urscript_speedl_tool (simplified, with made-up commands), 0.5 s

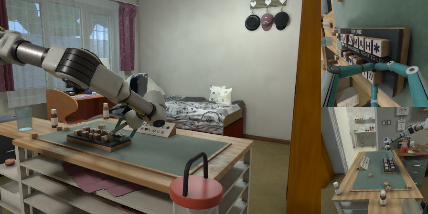R -216 340 1157, -66 62 43, 18 68 -71, 19, tips 0 -6 199, 5 4 199, -31 18 202. Base. Camera 398, 0 17 99, 100 0 0

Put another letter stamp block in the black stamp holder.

speedl(in_tool([0.000, 0.000, 0.000, 0.00, 0.00, 0.00]), a=5)
rq_move(218)
set_thumb([0.000, -0.005, 0.003])
set_index([0.003, -0.001, 0.002])
set_middle([-0.023, 0.013, -0.002])
set_base([0.000, 0.000, 0.000])
